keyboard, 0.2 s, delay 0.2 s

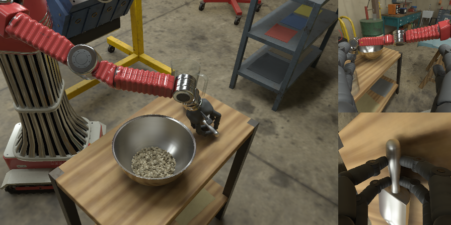R 199 800 770, 49 86 13, -75 49 -44, 13, tips 18 -15 144, 18 14 145, -18 13 144, -18 -12 144. L -115 412 1259, -18 7 -98, -98 0 18, 126, tips 18 74 147, 18 -74 147, -18 -74 147, -18 74 147. Camera 828, 4 69 72, 100 -6 0

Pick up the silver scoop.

R> a1 r26 s3 x13
